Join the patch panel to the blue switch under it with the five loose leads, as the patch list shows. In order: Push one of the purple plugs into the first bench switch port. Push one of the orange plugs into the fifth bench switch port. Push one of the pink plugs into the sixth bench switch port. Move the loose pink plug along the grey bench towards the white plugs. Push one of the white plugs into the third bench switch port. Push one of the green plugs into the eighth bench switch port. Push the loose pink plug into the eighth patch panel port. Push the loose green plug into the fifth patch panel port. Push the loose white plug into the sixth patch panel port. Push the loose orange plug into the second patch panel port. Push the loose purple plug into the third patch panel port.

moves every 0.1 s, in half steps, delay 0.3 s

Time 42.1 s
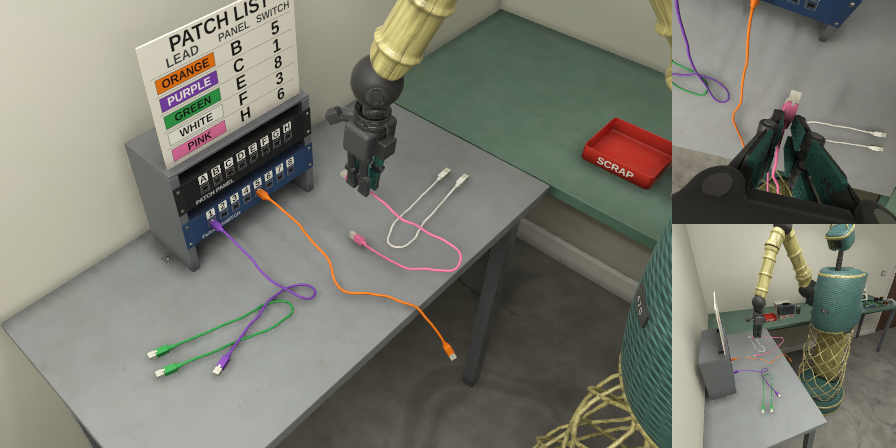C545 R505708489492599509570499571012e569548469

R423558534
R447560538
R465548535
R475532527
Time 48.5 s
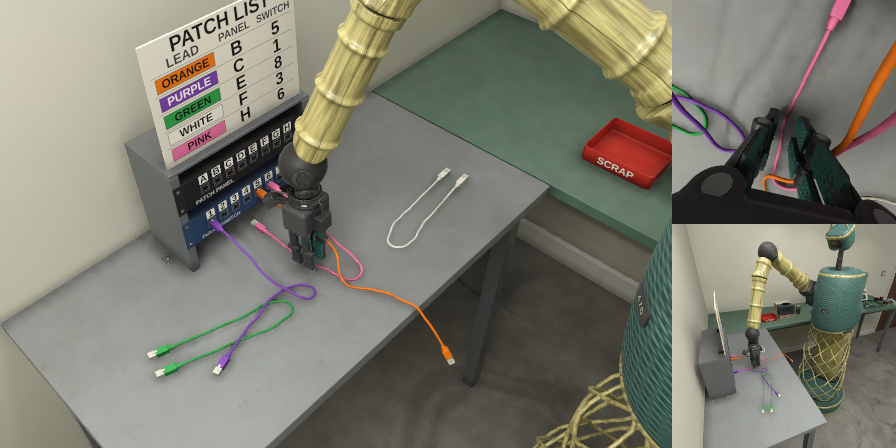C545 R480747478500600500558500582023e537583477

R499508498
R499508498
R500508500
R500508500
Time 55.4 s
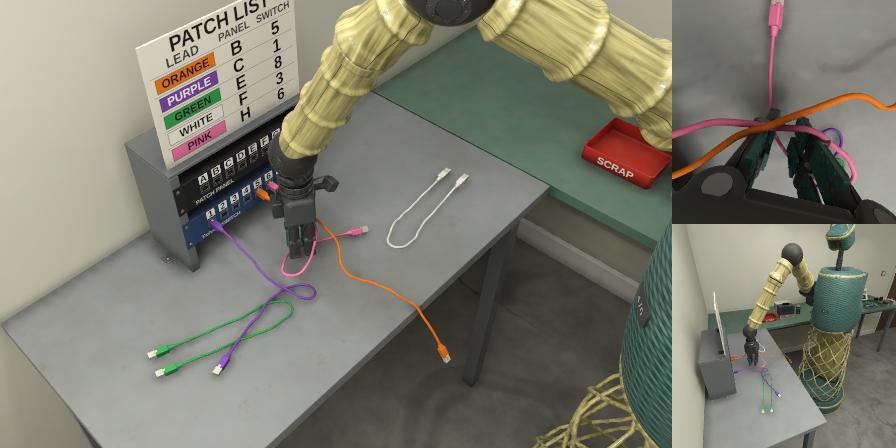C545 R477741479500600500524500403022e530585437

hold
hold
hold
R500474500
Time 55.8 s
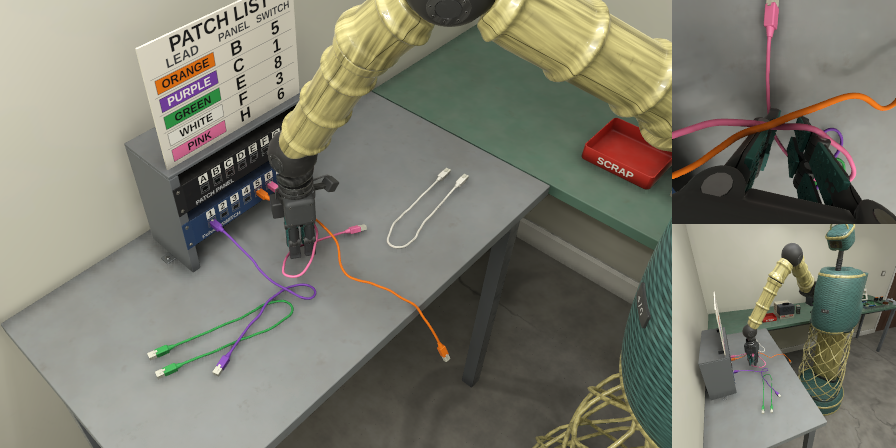C545 R477741479500600500524500403022e530585437

R500448500
R502424499
R504416499500500500518
R513422500e541444497
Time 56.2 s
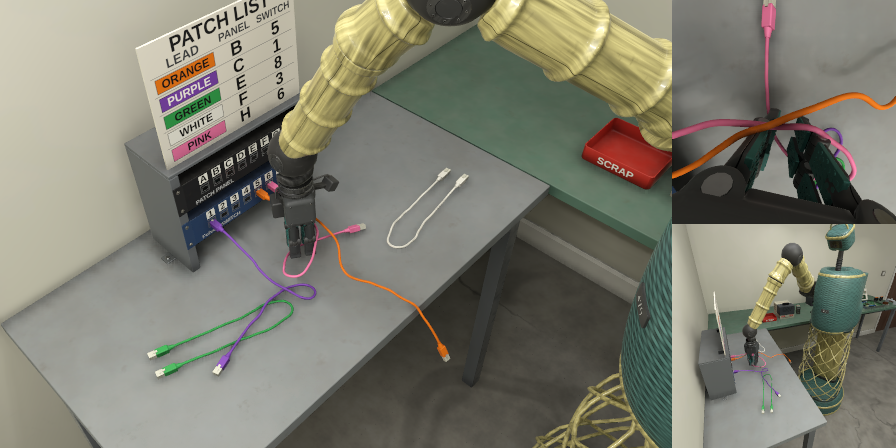C545 R477740479500600500524500403022e531584436

R523438499501498497540e539448508
R532458502502488493500e527466493
R534474501504480488500e514486479
R521486499503486491500
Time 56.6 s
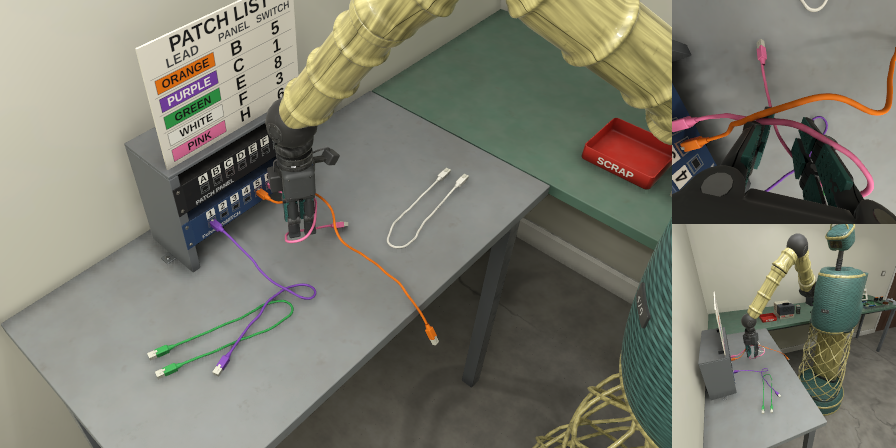C545 R478723479500600500524500403040e539573434

hold
hold
hold
hold
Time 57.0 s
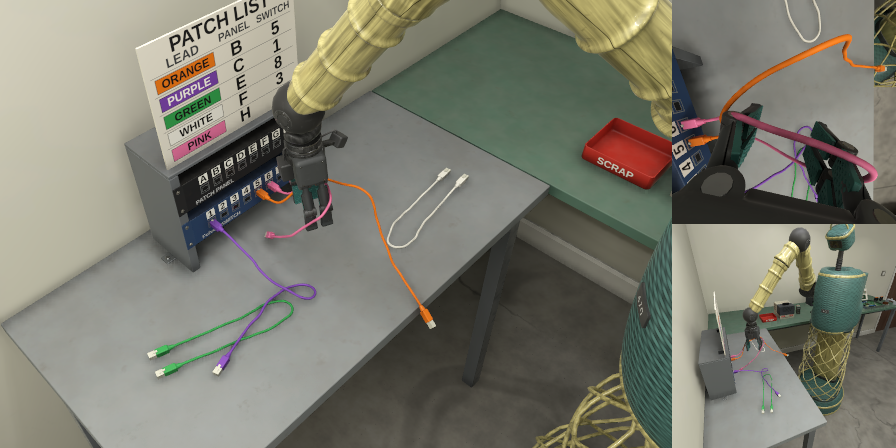C545 R484716480506600502533500406065e543568432

R501498497502500499500
hold
R500500500
hold
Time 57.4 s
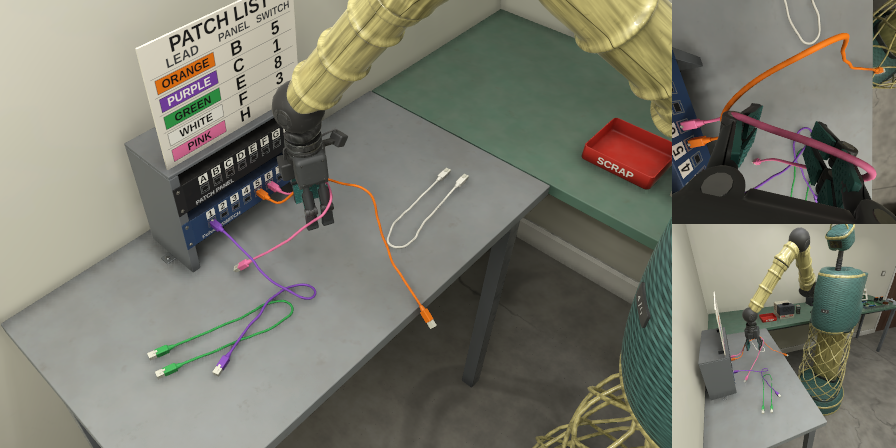C545 R484717480506600502533500406065e543568432

hold
hold
hold
hold
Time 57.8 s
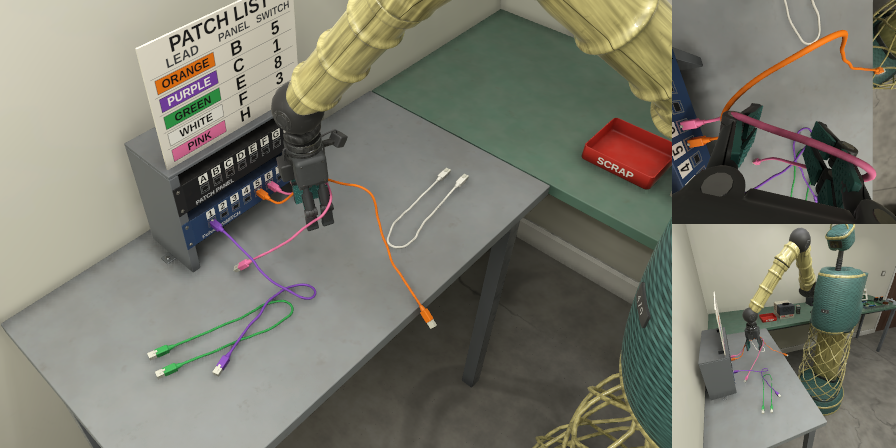C545 R484717480506600502534500406065e543568431

hold
hold
hold
hold
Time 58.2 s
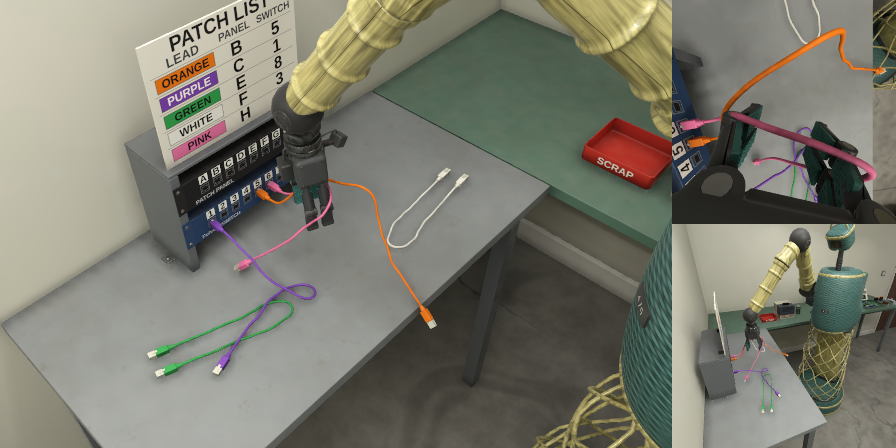C545 R484717480506600502534500406065e543568431

R507508496
R514520491
R521532487
R527538485
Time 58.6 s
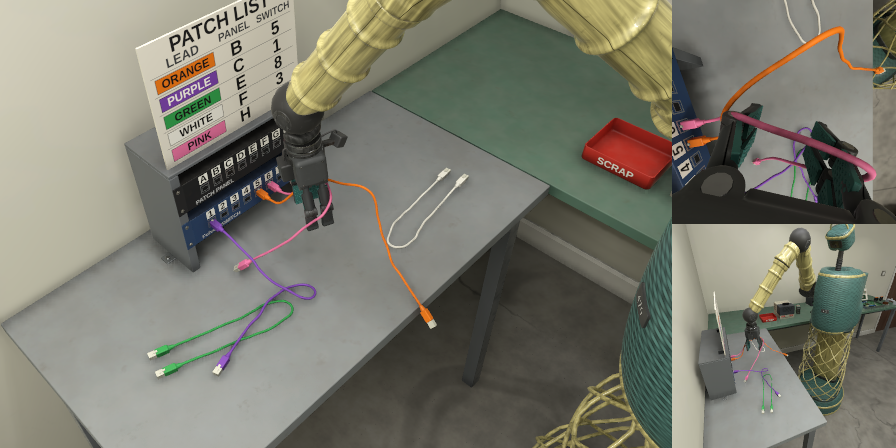C545 R484717480506600502534500406065e543568431

R530546482
R532548481500500500490
R530544482500500500490
R527538485500500500490
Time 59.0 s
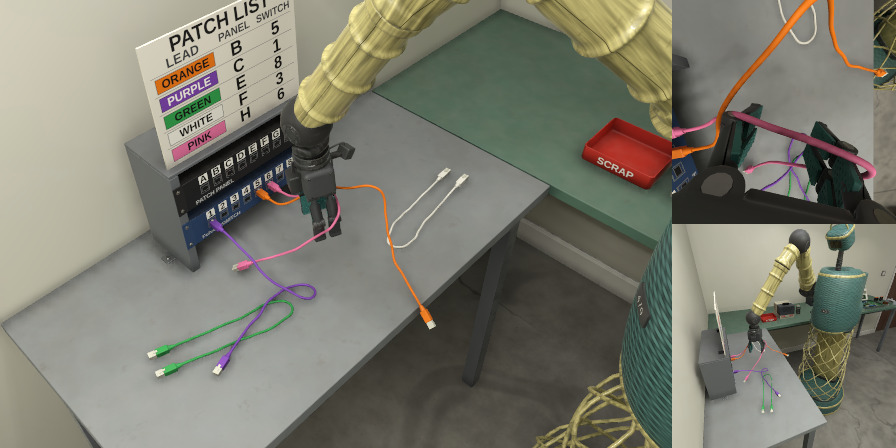C545 R488723477506600503533500406065e541570432

R522530489
R516522491
hold
R501502497500500500490
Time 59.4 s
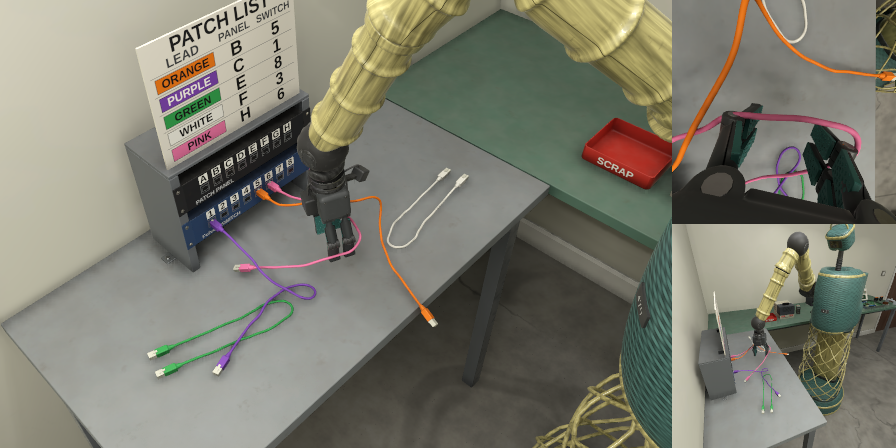C545 R494733474506600502534500406065e538573433

R502500499500500500490
R502500499500500500490
R500498500500500500490
R500498500500500500490
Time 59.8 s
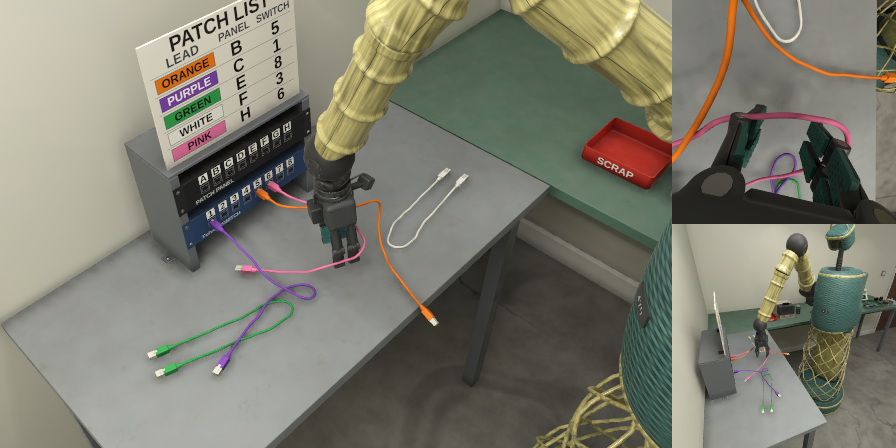C545 R496736473506600502534500406053e538574433

R500498500500500500490
R500500500500500500490
R499500498500500500490
R499500498500500500490
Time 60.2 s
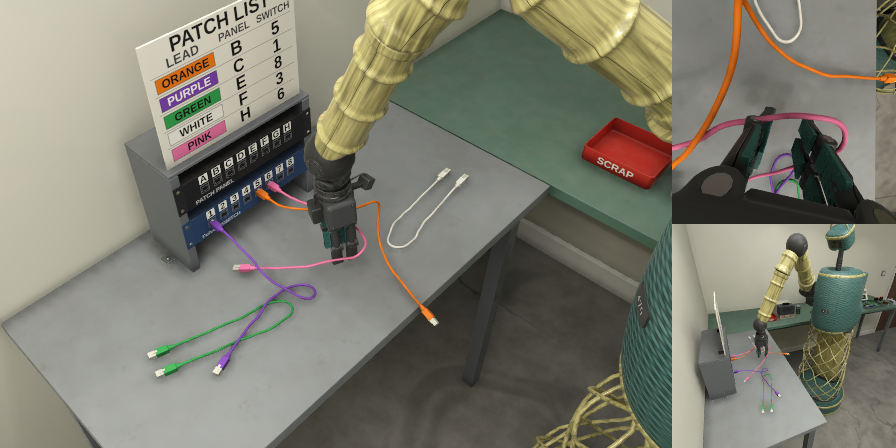C545 R496736473506600502534500406033e538574434

R500498500500500500497
hold
hold
hold
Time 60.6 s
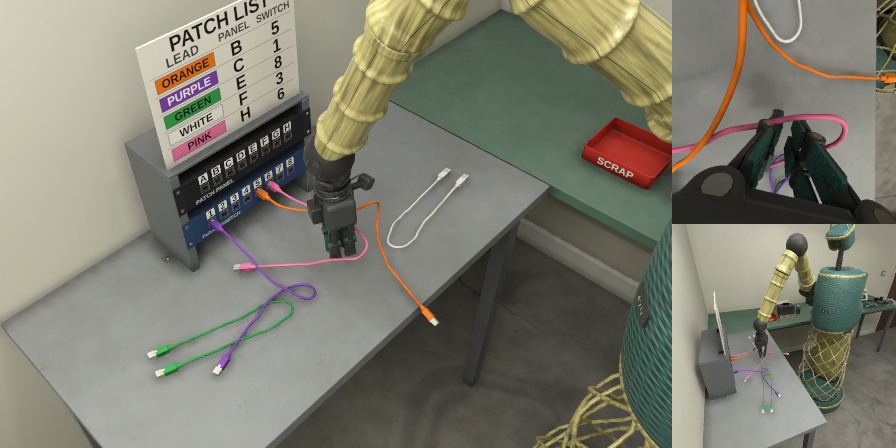C545 R496736473507600502534500406014e538574434

hold
hold
hold
hold
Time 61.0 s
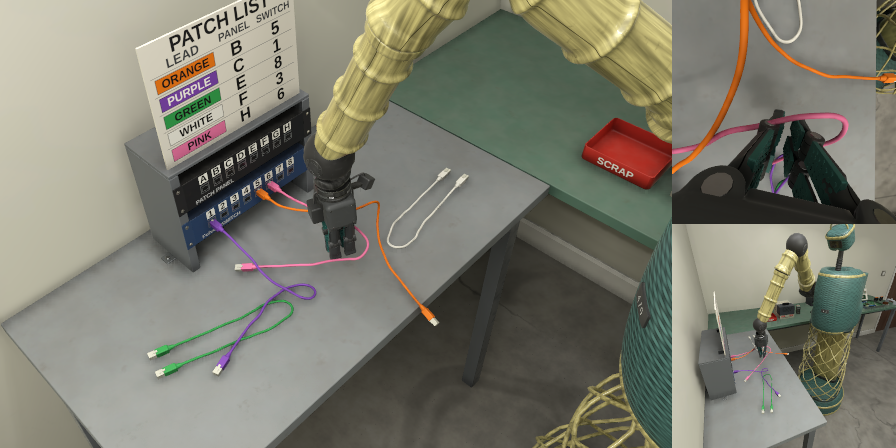C545 R496736473507600502534500406011e538574434

hold
hold
hold
hold
